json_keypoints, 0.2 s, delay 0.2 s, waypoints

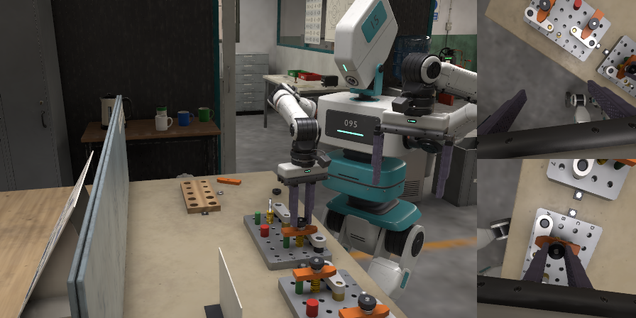R 520 87 953, 0 1 -100, 92 -39 0, 33. L 499 360 1126, 0 0 -100, 17 -99 0, 128. Base. Camera 1407 741 1476, -67 -68 -30, -71 70 0
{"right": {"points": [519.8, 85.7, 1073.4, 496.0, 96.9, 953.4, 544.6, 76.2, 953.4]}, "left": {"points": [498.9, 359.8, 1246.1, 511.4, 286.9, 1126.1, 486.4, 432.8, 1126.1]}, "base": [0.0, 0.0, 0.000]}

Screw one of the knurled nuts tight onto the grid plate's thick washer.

{"right": {"points": [519.7, 85.6, 1073.9, 491.3, 98.8, 953.8, 549.0, 74.1, 953.9]}, "left": {"points": [498.7, 359.8, 1246.2, 511.2, 286.9, 1126.2, 486.2, 432.8, 1126.3]}, "base": [0.0, 0.1, 0.000]}
